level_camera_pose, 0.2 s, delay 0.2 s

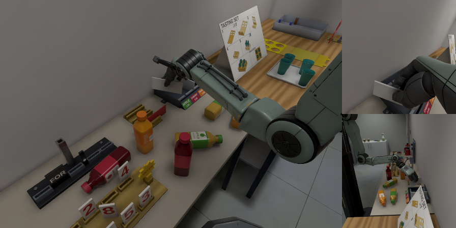R -6 494 739, -37 90 24, 27 -14 95, 0, tips 19 46 149, 31 63 150, 8 64 149, -14 51 67. Base. Camera 606, 1 68 74, 100 -2 0
R499624435463590524527486595000t500500500i500500500m500500500r500500500 B500500500

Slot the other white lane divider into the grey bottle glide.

R506624443472592528553491584000t502519493i498491497m500493497
